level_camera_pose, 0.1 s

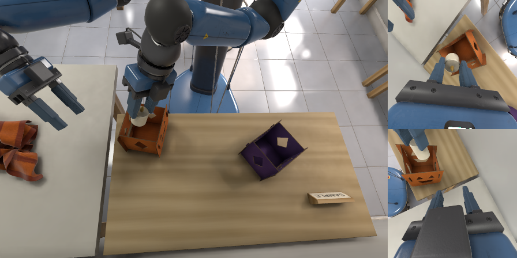R -248 439 206, 55 68 -49, -26 -41 -87, 50. L -90 445 233, -31 92 -24, 75 39 54, 36. Base. Camera 620, 7 92 38, 100 -8 0
R438610301555568451474459413050 L477611308469592476575539554036 B500500500

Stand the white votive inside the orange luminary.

L477614308471593478576536554032
